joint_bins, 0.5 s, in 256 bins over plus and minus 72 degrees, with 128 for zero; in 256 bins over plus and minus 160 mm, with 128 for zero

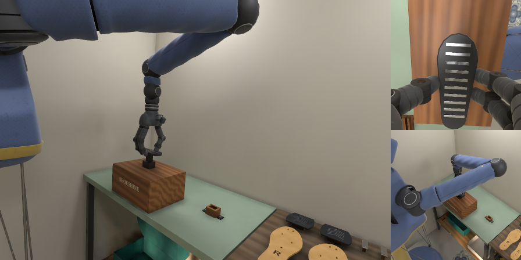R joints 107 32 -114 126 -71 3 8, 590 -108 213, 0 -1 -100, -99 10 0, 44, tips 0 -33 176, 15 34 178, -15 32 178. Torso joints 781. Base. Camera -38 -796 421, 81 57 -11, 58 -81 7

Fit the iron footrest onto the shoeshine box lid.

126 128 127 127 129 126 128 49 128 128 128 128 128 128 128 128 128 128 128 128 128
